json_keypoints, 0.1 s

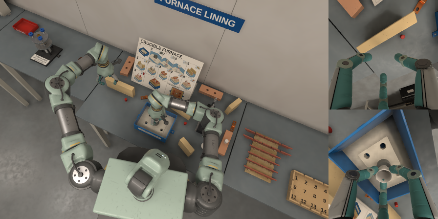R 453 39 860, -1 0 -100, -27 96 0, 31, tips 0 -21 147, 21 12 147, -21 12 146. L 604 358 941, 0 0 -100, -25 -97 0, 60, tips 0 38 146, 33 -19 146, -33 -19 146. Base. Camera -28 -37 1953, 45 3 -89, 19 -98 6
{"right": {"points": [453.9, 39.3, 979.9, 459.3, 14.7, 859.9, 445.8, 63.5, 860.0], "thumb": [0.0, -21.4, 146.6], "index": [20.9, 12.3, 146.6], "middle": [-21.0, 12.3, 146.3]}, "left": {"points": [603.1, 357.9, 1061.4, 593.7, 318.9, 941.5, 613.6, 396.2, 941.3], "thumb": [0.0, 37.9, 146.4], "index": [33.1, -18.9, 146.3], "middle": [-32.9, -18.7, 146.2]}, "base": [0.0, 0.0, 0.000]}

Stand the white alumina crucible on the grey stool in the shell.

{"right": {"points": [454.0, 39.3, 979.8, 459.4, 15.2, 859.8, 446.1, 63.3, 859.9], "thumb": [0.0, -22.5, 146.6], "index": [21.9, 12.3, 146.5], "middle": [-22.0, 12.3, 146.3]}, "left": {"points": [603.2, 357.7, 1061.3, 593.8, 318.9, 941.4, 613.6, 396.1, 941.3], "thumb": [0.0, 37.2, 146.3], "index": [33.2, -18.9, 146.2], "middle": [-33.0, -18.8, 146.1]}}
